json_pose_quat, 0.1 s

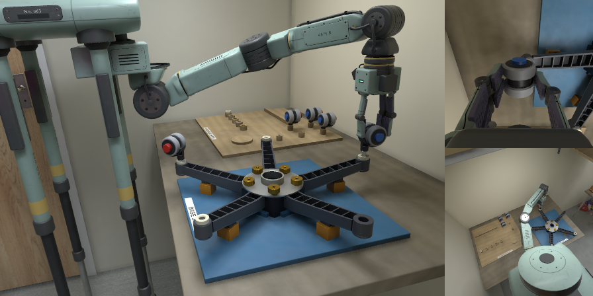R 724 -416 163, 1 0 -100, -100 3 -1, 49. Base. Camera 181 -1066 419, 23 91 -35, 96 -26 -6
{"arm": {"position": [0.724, -0.416, 0.163], "rotation": [0.003, -0.696, 0.718, -0.004], "gripper": 0.049}, "base": [0.000, 0.000, 0.000]}

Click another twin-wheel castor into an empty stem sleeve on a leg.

{"arm": {"rotation": [0.003, -0.696, 0.718, -0.005], "gripper": 0.040}}
